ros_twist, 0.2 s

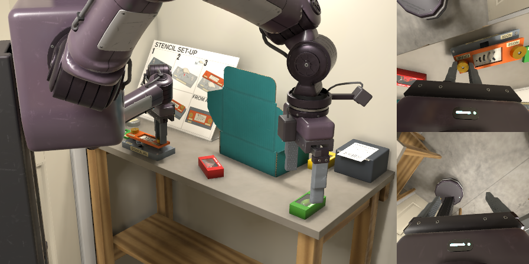R 419 -294 321, 0 0 -100, 0 -100 0, 110. L 275 547 61, 0 0 -100, -28 96 0, 26. Base. Camera 91 -1088 753, 17 91 -38, 98 -19 -1

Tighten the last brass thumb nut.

right_twist: {linear: {x: 0.000, y: -0.002, z: 0.000}, angular: {x: 0.00, y: 0.00, z: 0.00}}
right_gripper: {position: 0.110}
left_twist: {linear: {x: -0.004, y: -0.001, z: -0.005}, angular: {x: 0.00, y: 0.01, z: -2.15}}
left_gripper: {position: 0.016}
cmd_vel: {linear: {x: 0.000, y: 0.000}, angular: {z: 0.00}}
